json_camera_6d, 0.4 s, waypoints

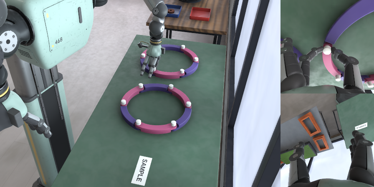R -269 119 642, -1 78 63, 52 -53 67, 126, tips 0 -75 145, 23 74 147, 0 74 147, -23 74 147. L 72 -135 1602, -4 82 58, 48 -49 73, 15, tips 0 17 144, 23 -93 137, 0 -15 146, -23 -92 137. Base. Camera 934, 1 -78 -62
{"right": {"position": [-0.269, 0.119, 0.642], "rotation": [-0.852, -0.332, 0.405, 0.524, -0.531, 0.666], "gripper": 0.126, "thumb": [0.000, -0.075, 0.145], "index": [0.023, 0.074, 0.147], "middle": [0.000, 0.074, 0.147], "ring": [-0.023, 0.074, 0.147]}, "left": {"position": [0.072, -0.135, 1.602], "rotation": [-0.876, -0.302, 0.375, 0.480, -0.491, 0.727], "gripper": 0.015, "thumb": [0.000, 0.017, 0.144], "index": [0.023, -0.093, 0.137], "middle": [0.000, -0.015, 0.146], "ring": [-0.023, -0.092, 0.137]}, "base": [0.000, 0.000, 0.000]}

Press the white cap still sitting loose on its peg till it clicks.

{"right": {"position": [-0.269, 0.119, 0.642], "rotation": [-0.852, -0.332, 0.405, 0.524, -0.530, 0.667], "gripper": 0.126, "thumb": [0.000, -0.075, 0.145], "index": [0.023, 0.074, 0.147], "middle": [0.000, 0.074, 0.147], "ring": [-0.023, 0.074, 0.147]}, "left": {"position": [0.071, -0.127, 1.606], "rotation": [-0.876, -0.302, 0.376, 0.481, -0.486, 0.730], "gripper": 0.000, "thumb": [0.000, 0.003, 0.138], "index": [0.023, -0.089, 0.139], "middle": [0.000, 0.009, 0.135], "ring": [-0.023, -0.091, 0.139]}, "base": [0.000, 0.000, 0.000]}
